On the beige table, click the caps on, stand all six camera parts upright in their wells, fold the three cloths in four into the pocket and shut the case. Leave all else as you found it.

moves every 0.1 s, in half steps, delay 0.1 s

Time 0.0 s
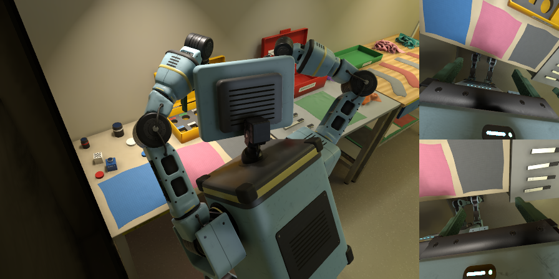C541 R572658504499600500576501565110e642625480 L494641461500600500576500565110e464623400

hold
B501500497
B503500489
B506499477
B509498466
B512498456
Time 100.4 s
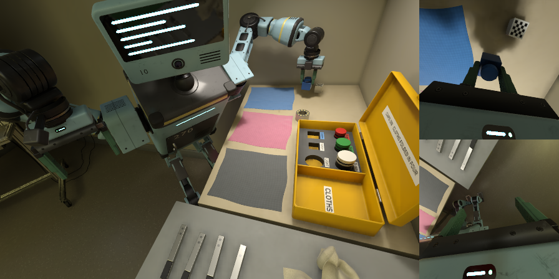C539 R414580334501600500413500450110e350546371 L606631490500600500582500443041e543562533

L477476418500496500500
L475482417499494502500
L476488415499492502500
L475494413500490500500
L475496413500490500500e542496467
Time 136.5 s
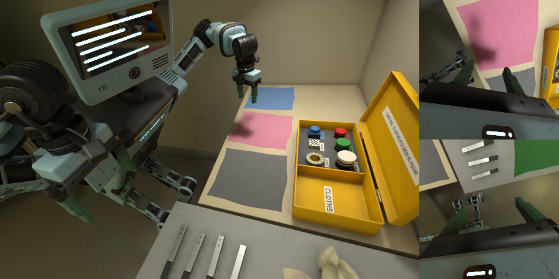C539 R435580312501600500464501407110e362546300 L522614442500600500562500421064e488558511

hold
hold
hold
L501500503
L503496508
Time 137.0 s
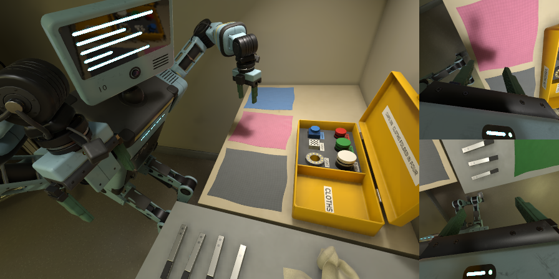C539 R435580312501600500464501407110e362546300 L522614442500600500562500421064e488558511

L505494513498500499500
L506492516e489496513
L508492521499498497500e486494515
L509488527499498497500e484496519
L509486533496500498500e482498524
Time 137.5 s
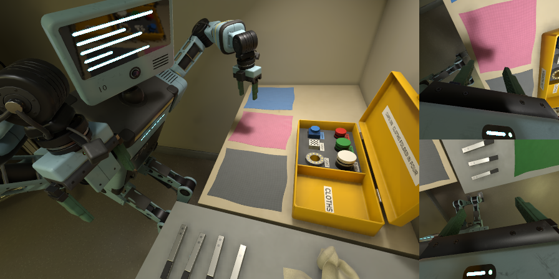C539 R435580312501600500464501407110e362546300 L524612447502600498562498422064e485557515

L509486537496500498500e480498528
L510486540496498498500e476498531
L510484545495498497500e473500534
L508484548493500497500e471504537
L506484552493500497500e470508539
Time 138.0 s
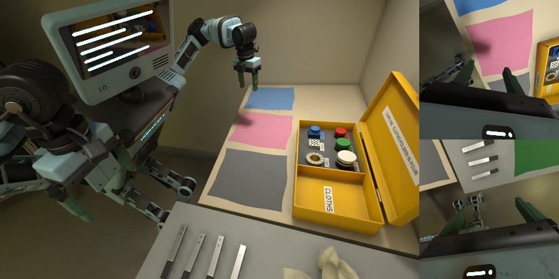C539 R435580312501600500464501407110e362546300 L526607459504600493563492422064e478557524

L505486554493500497500e470510539
L504488553492502498500e469514541
L501490554490504497500e468516540
L500494555487504498500e466524544
L499496553486504498500e467528542
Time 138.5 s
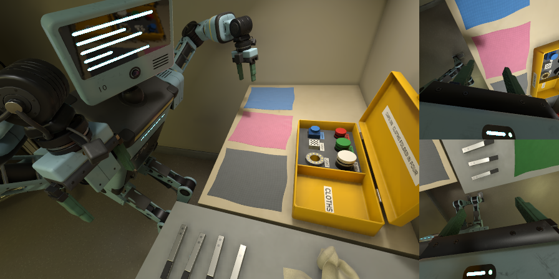C539 R435580312501600500464501407110e362546300 L527604474506598483561483422064e469562536

L496500549486506498500e469532541
L494504544485510499500e472538540
L494508539483512499500e474542536
L494514535481512498500e475548534
L492516525479514497500e481552531
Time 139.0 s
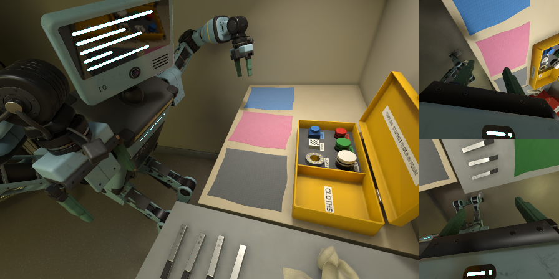C539 R435580312501600500464501407110e362546300 L526606486506594467553469421064e461574547

L492518516479518497500e488554525
L494520508478522494500e492558521
L495522497478524494500e499560515
L495522487478526494500e506562510
L495522478477528493500e511562505
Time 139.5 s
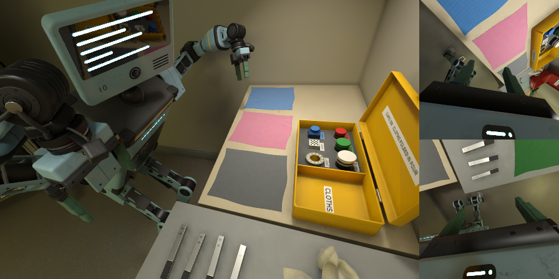C539 R435580312501600500464501407110e362546300 L524611486501585447534450421064e460590552

L495518469476530491500e518558500
L496514458477532489500e524558492
L496512449479534488500e533558487
L495508440480538486500e539550479
L494502435481538484500e544540472
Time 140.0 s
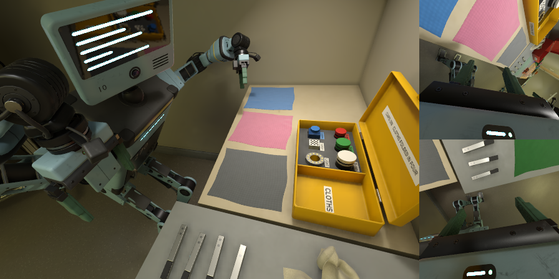C539 R435580312501600500464501407110e362546300 L523615474490572431502431428064e468606549

L492500429481538484500e547538467
L493498426482538487500e552530461
L496496420484536488500e555522455
L499498418487532489500e558516448
L503502415495528493500e562510439
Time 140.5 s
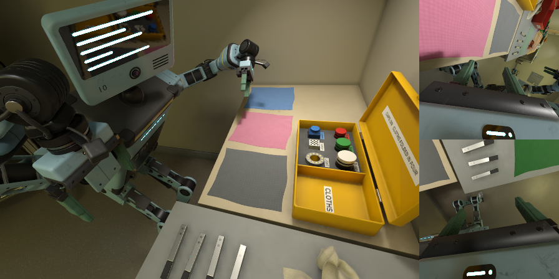C539 R435580312501600500464500407110e362546300 L521615453473563427470423444064e483613537

L507506410501524498500e565502429
L511510408506518501500e564494422
L514516407512514503500e563484415
L513518409518508504500e557476414
L513518413523504502500e548470414
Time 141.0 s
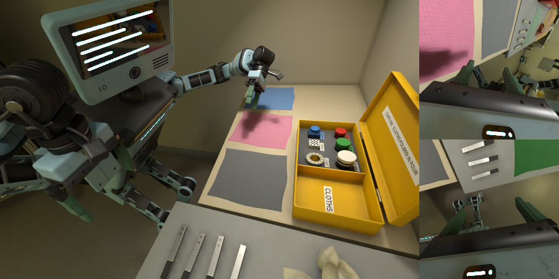C539 R435580312501600500464500407110e362546300 L524618428460568439462427444064e500611515

L512518419527502500500e541462413
L511516426529500496500e534458414
L510514432529498494500e525458421
L510510438528496491500e517458424
L509510444528494489500e511454430
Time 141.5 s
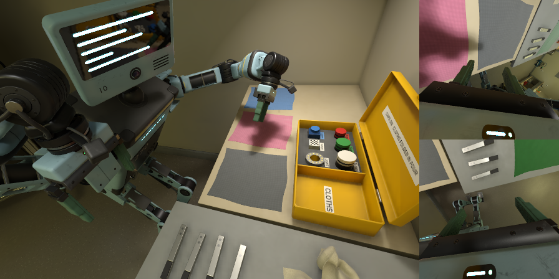C539 R435580312501600500464500407110e362546300 L527622407463583459460446426064e508600492

L510506452527494486500e507450430
L511504459527494484500e502454435
L513494464526494483500e496450438
L513498473524492483500e495462442
L512488475519492483500e491454449
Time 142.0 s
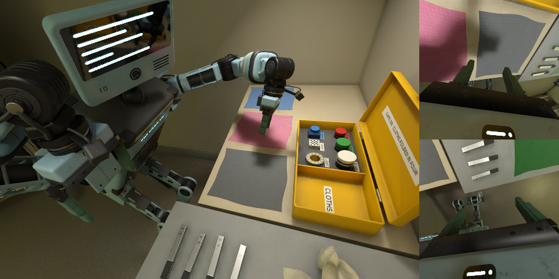C539 R435580312501600500464501407110e362546301 L530622396478595480458472413064e508587475

L512496479519492483500e489466457
L513488482517494484500e489466459
L511486485514494485500e489468464
L511490490513494486500e488474470
L511488492511494487500
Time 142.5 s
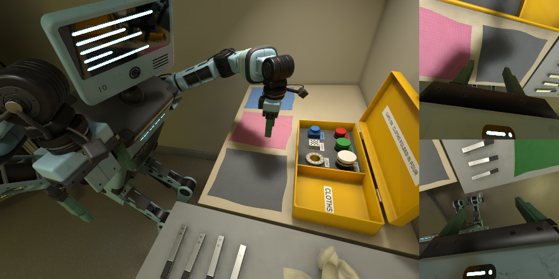C539 R435580312501600500464501407110e362546300 L534620392492600494462492408064e505578464

L508490493508494488500
L507492495506496492500
L504494495505498494500
L504496497
hold
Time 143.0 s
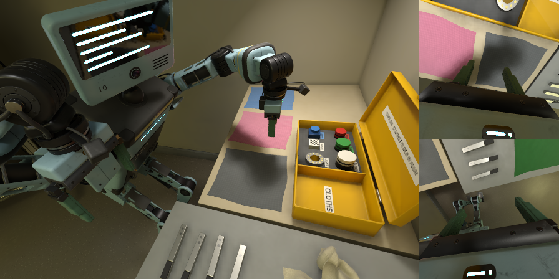C539 R435580312501600500464501407110e362546300 L535618390500600500464500407064e504576460

hold
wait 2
R499500497
R498502495501500498500
R496504489503498495500
R495504487503498493500
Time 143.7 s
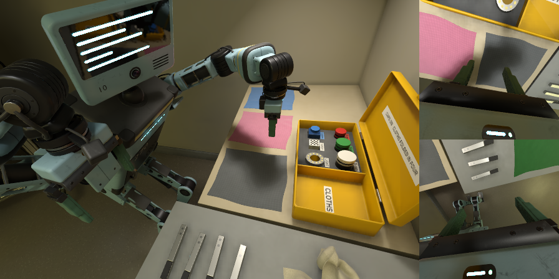C539 R435580311502600501464501407110e361548299 L535618390500600500464500407064e504576460

R493506481505498494500e483518490
R492510479506496492500e479522488
R494512475505496489500e477532482
R493514472506494487500e477540478
R493518472509492486500e476546475
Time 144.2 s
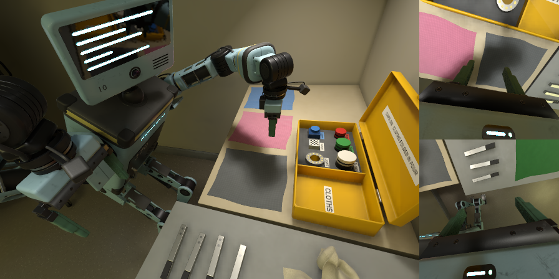C539 R433583306510599506468509406110e355556295 L535618390500600500464500407064e504576460

R496522471510492485500e476552475
R498524472509490482500e479560474
R501528474509488482500e483568472
R507532477510486480500e489570472
R514536480510484480500e495572473
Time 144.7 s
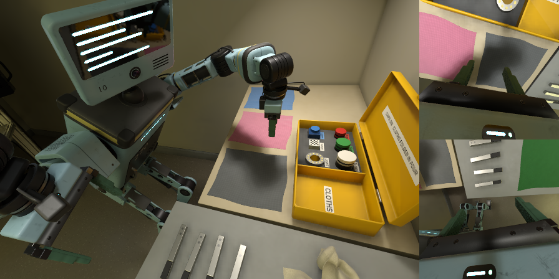C539 R433590298525595517480522405110e350573287 L535618390500600500464500407064e504576460

R519538484508482479500e501576474
R525538490509482477500e510584474
R534540494510482478500e521586475
R543540498512482479500e532584475
R549540504514484480500e543586479
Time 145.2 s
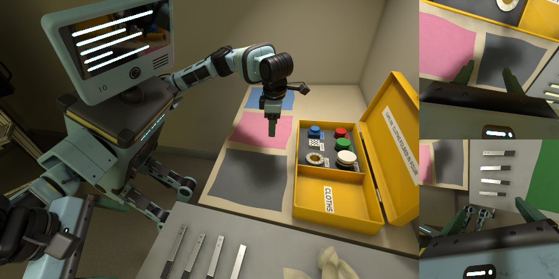C539 R440600296540586531502533406110e354596280 L535617390500600500464500407064e504575460

R558540508518488486500e555582482
R568538510521492492500
R575538516523496498500
R581542521524500505500e586554497
R586540528523502511500e595540501
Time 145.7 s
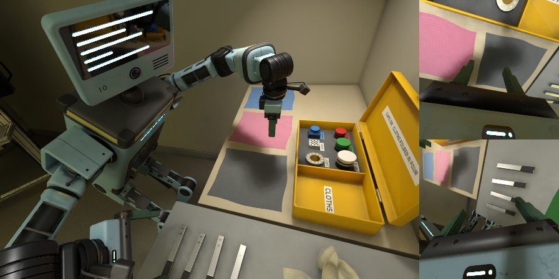C539 R458611300543575550514550414110e374616277 L535618390500600500464500407064e504575460

R589536536521502517500e599528505
R588534547516500521500e601518511
R586530552510500525500e603502516
R581526559505500527500e601488520
R578520564499500526500e599480525
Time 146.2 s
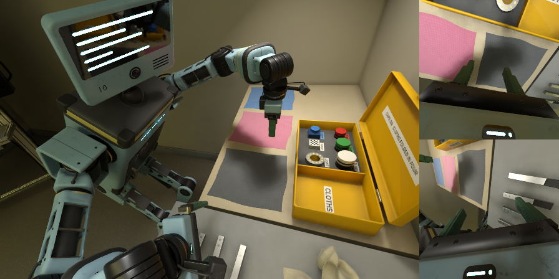C539 R483620312528574561502563423110e403619281 L535617390500600500464500407064e504575460

R573516566494500526500e596474531
R566512565489502523500e590466534
R559510562482502523500e581460539
R554506559479502521500e575454543
R547502554476504517500e564450542
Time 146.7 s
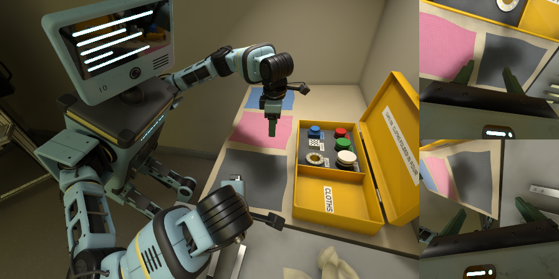C539 R501624330509584553488554416110e428609291 L535617390500600500464500407064e504575460

R542500547475506515500e557450543
R537496538473508514500e552448545
R533494533472508511500e545450546
R529492527472508509500e538452545
R524488518473510505500e530454539
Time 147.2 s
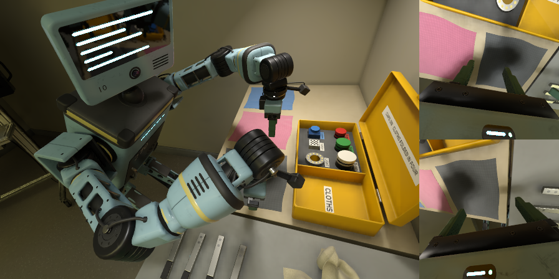C539 R511623341500596529476529407110e442594304 L535617390500600500464500407064e504575460

R522488515474510503500e525456536 Le497494501
R519484511477508502500e519460534
R516484508479508501500e514468531
R513490506482508500500e510476525
R511490505487506500500e508476521 L500500500e502506501
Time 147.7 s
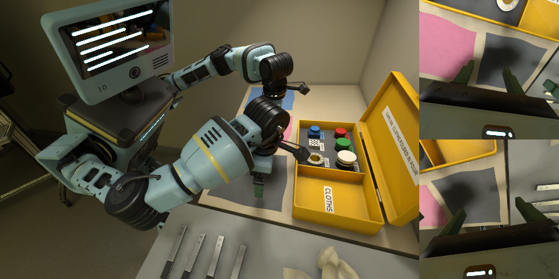C539 R517619345499600507468507406110e447584313 L535617390500600500464500407064e503574460

R506492501489504499500 Le503510499
R504492500494502499500
R502494501496502498500
hold
hold
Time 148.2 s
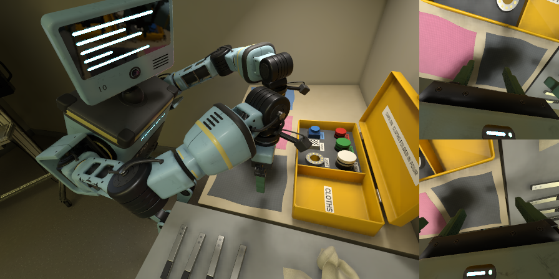C539 R518618345500600500464500407110e448582315 L535617391500600500464500407064e503575460

R504506500500500500482 L503506499500500500494
R506514501500500500465 L506514496500500500488
R511524501 L510524494
R514532498500500500471 L513532491500500500482
R520542496 L517542488
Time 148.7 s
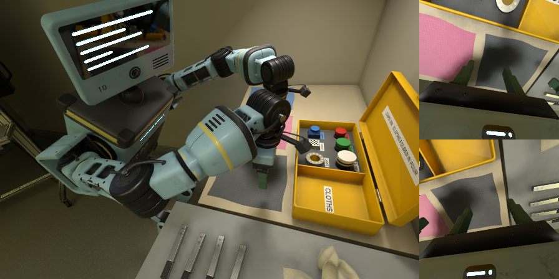C539 R520621345500600500464500407068e449585316 L537621390500600500464500407064e504578458

R524550496500500500479 L519550487500500500476
R525554499 L520554485
R525554499 L521554488
R521552497500500500500e511520514 L519552489e501522480
R519550498 L516550490
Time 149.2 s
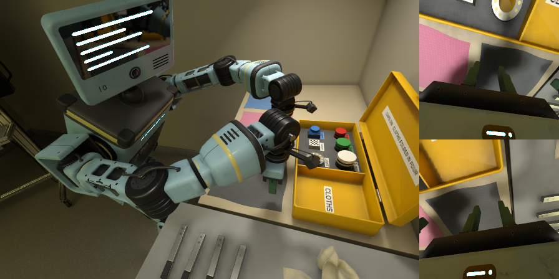C539 R526635344500600500465500406039e453592320 L542635386499600500465500407040e505586453

R514542498 L513542491
R509540500 L510540494
R504532500 L504530495
R502524501 L500522500
R500516500 L499514502
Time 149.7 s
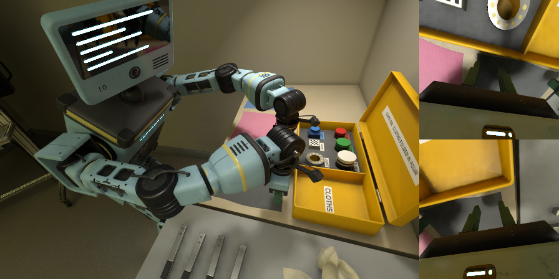C539 R529646344500600500465500406039e454597322 L545646384500600500464500407040e505591451

R500508500 L502510501
hold
hold
R500500500
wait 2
R500504500 L500502500
R500506500 L500506500
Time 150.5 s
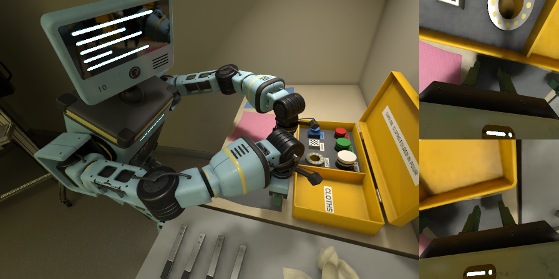C539 R529648344500600500465500406039e454597322 L545648384500600500464500407040e505592451

R500510500 L500512500
R500514500 L500514500
R500518500 L500516500
R500516500 L500516500
R500512500 L500514500
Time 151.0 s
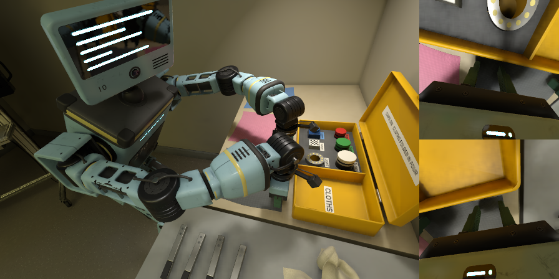C539 R529651344500600500465500406039e454599321 L545651384500600500464500407040e505594451

R500510500 L500510500
R500508500 L500508500
R500508500 L500506500
L500506500
hold
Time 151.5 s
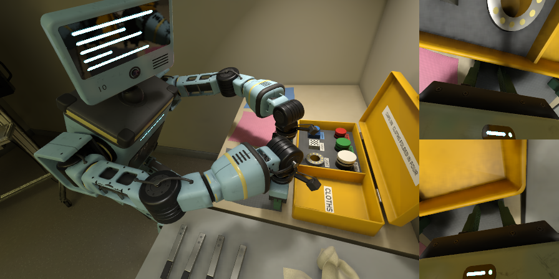C539 R529653344500600500465500406039e454601321 L545653384500600500465500407040e505595451

R500504500
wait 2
R502504501500500500495 L499502497500500500494
R501504503500500500490 L497504496500500500490
R502504505 L498504495
R502504505502500501495 L500502496500500500494
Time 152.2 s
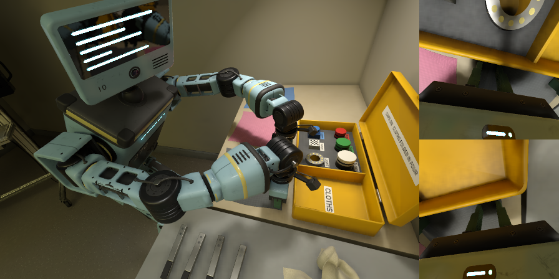C539 R529654344501600500465500406029e455601322 L544654384500600500465500406030e505595450

R504504506 L498504495
R502504505500500500495 L498504495500500500496
R501504507 L498502495
R502504505500500500494 L498502495500500500494
R502504505 L499504493
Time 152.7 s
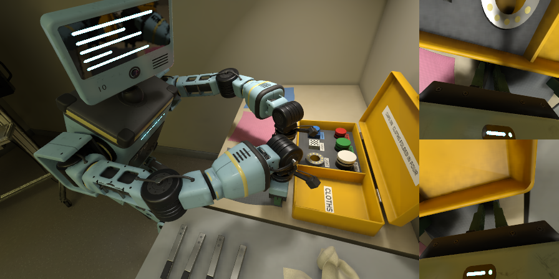C539 R530654346500600500465500406014e455601323 L544654382500600500464500407014e505595449

R502504505502500501496 L498504495500500500496
R504504506 L498502495
R504504506500500500497 L498502495500500500497
R502504505 L498504495
R502504505500500500495 L498504495500500500495
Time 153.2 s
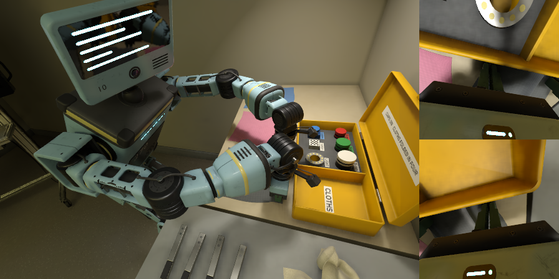C539 R530653347500600500464500407005e456601324 L543654381500600500465500407004e505595448

R502504505 L499502493
R502504505
L499504497
hold
hold
hold
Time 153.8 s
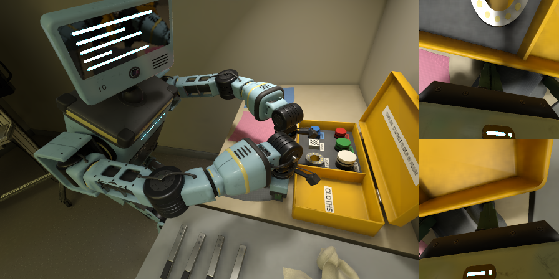C539 R530654348501600500464500407000e456601325 L543654380500600500464500407002e504595447

R499504497502500501514
R498504495
R499504493
R497504492499500502507
R497504492
R497504492500500500507
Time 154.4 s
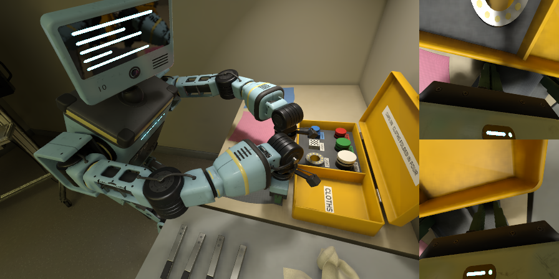C539 R530653347500600500464500407020e456601324 L543654380500600500464500407002e504595447

R497504492
R497504492500500500506e495494491
R499504493 Le499492497
R497504492500500500507
R497504492
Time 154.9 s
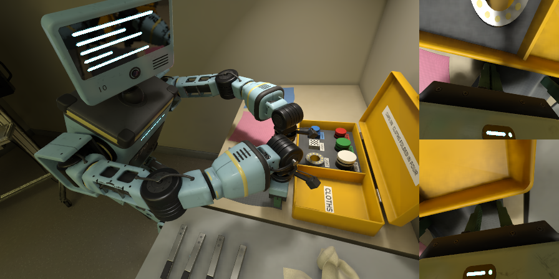C539 R529653345500600500464500407039e455600322 L543654380500600500464500407002e504594447

R497504492
hold
hold
R501504498499500502500
hold
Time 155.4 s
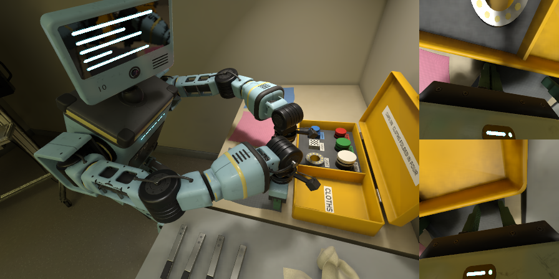C539 R529654344500600500464500407039e455600322 L543654380500600500464500407002e504594447

hold
hold
R500504500497500501500
R500506500497500501495
hold
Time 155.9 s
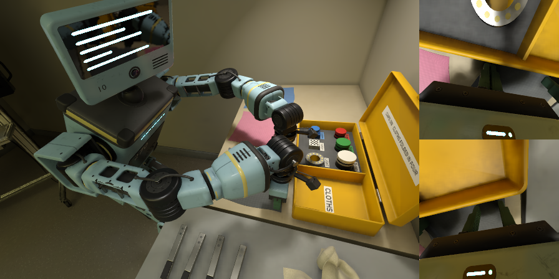C539 R529654344500600498464498407035e455599322 L543654380500600500464500407002e504594447

R502506501499500502495
R501506503
R501506503500500500494
R502506505
R501506503499500502496
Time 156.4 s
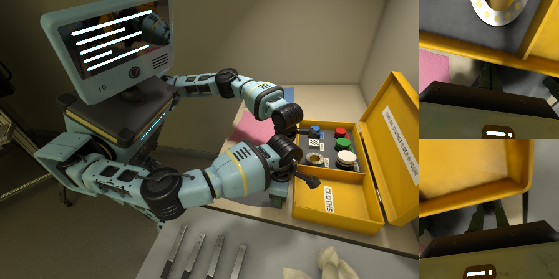C539 R529654345500600498464499407024e455600323 L543654380500600500464500407002e504594447

R503506504
R503506504499500502494
R502506505
R500506504500500500496
R502506505
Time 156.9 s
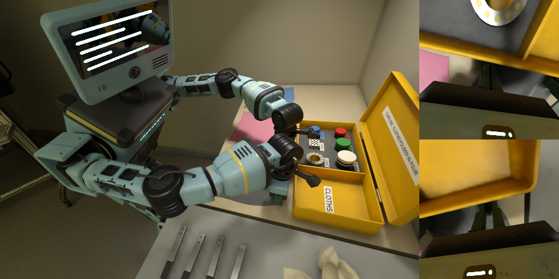C539 R530654346500600498464498407010e456600324 L543654380500600500464500407002e504594447

R503506504500500500497
R502506505
R502506505500498500495
R502506505
R502506505
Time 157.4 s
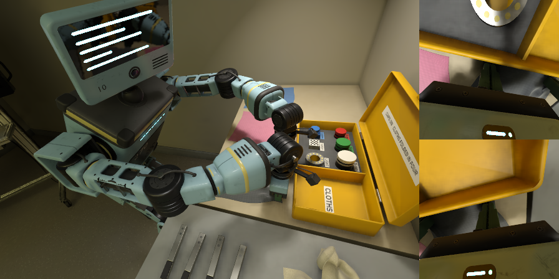C539 R530654347500600498465498406001e456600325 L543654380500600500464500407002e504594447

hold
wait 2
R501502503 L502500501
R499500502 L500496500
R499492502 L497490501
R497484501 L495484502
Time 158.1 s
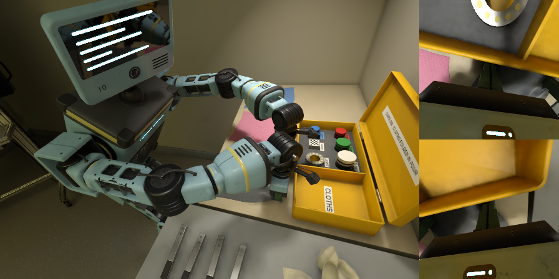C539 R530653348500600498465498406001e456599325 L543653380500600500464500407002e504594447

R495476502 L492478503
R491472505499500497500 L489472504499500497500
R484470506 L486468507498500495500
R479466508498500495500 L478468509498500495500
R475464510497500492500 L472466511497500492500
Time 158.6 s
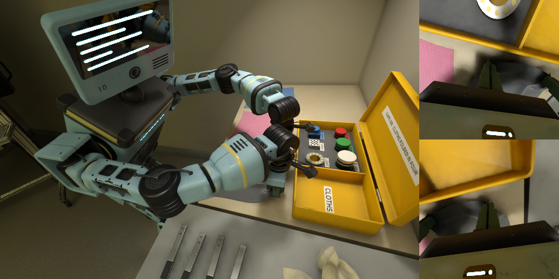C539 R527646349502600497465498406001e454596320 L540646381503600499464500407002e505588453

R470466512496500489500 L468466511497500492500
R467466513496500489500e473476463 L467466513496500489500
R465468512496500489500e477472469 L464470514496500489500
R463470513494500488500e476476471 L463472513496500489500
R462472515494500488500 L463472513494500488500
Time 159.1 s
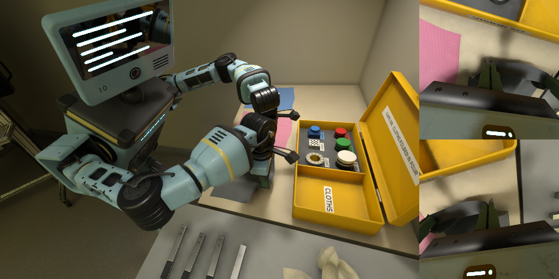C539 R518637352512599494465498406001e447589311 L531637385513599495464500407002e506581464

R462476515494500488500 L459476516495500487500
R461478517495500487500 L459478516495500487500e493468532
R459482516495500487500 L459482516495500487500
R458488513494500488500 L459488516494500488500
R460498514494500488500 L459498516494500488500
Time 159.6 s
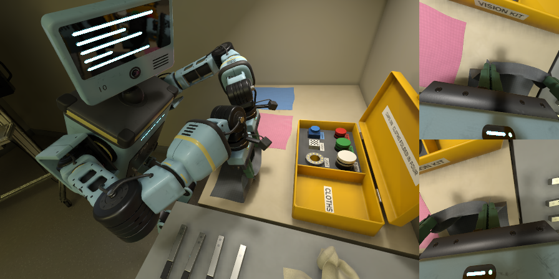C539 R507631357525596489465498406001e441586305 L519631389526596490464500407002e505574473

R461504517495500487500 L459506516497500488500
R461512517495500487500 L459514516497500488500
R462518515494500488500 L462518515494500488500
R464524516494500488500 L464522516496500489500
R464524514495500491500e495500496 L464522514496500489500e497494501
